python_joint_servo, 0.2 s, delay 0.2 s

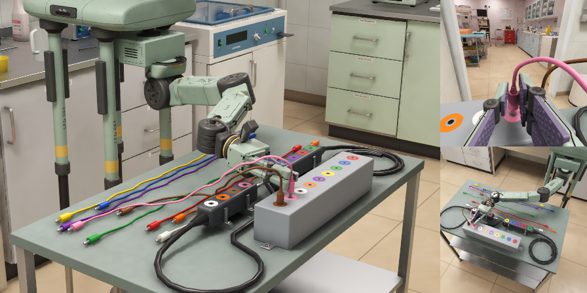R joints 10 103 102 62 157 59 -91, 959 -470 981, 97 -19 -12, -19 -98 2, 14. Torso joints 531. Base. Camera 1705 -1760 1576, -55 77 -33, 81 59 1
arm.servo_j([0.182, 1.801, 1.774, 1.075, 2.736, 1.032, -1.591])
arm.gripper.move(0.014)
torso.move(0.531)
base.move(0.000, 0.000, 0.000)

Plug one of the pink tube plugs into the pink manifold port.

arm.servo_j([0.199, 1.810, 1.865, 1.066, 2.691, 1.005, -1.649])
arm.gripper.move(0.000)
